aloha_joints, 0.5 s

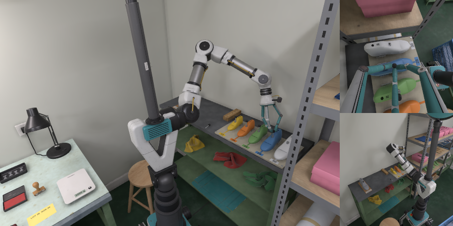R joints 154 34 60 117 30 48 -19, -149 -625 93, -41 12 -90, 52 84 -12, 8, tips 0 -20 200, 7 1 199, -3 -3 196. Torso joints 237. Base. Camera -764 304 813, 78 -39 -49, -49 -87 -9
[2.693, 0.590, 1.045, 2.044, 0.525, 0.839, -0.336, 0.04, 0.000, -0.020, 0.200, 0.007, 0.001, 0.199, -0.003, -0.003, 0.196, 0.237, 0.000, 0.000, 0.000]

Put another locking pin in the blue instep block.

[2.694, 0.590, 1.046, 2.046, 0.526, 0.836, -0.336, 0.11, 0.000, -0.026, 0.199, 0.012, 0.004, 0.198, -0.010, 0.001, 0.197, 0.237, 0.000, 0.000, 0.000]
